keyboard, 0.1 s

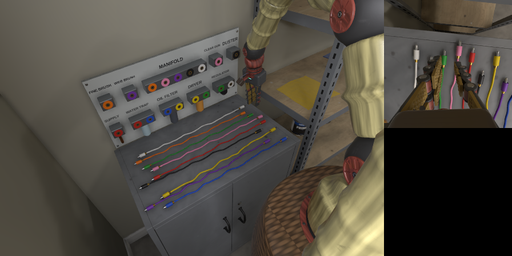R 221 672 869, 9 99 11, 61 3 -79, 23. Base. Camera 781, -8 68 73, 99 11 0

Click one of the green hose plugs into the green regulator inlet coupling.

> d1 f9 w5 e1
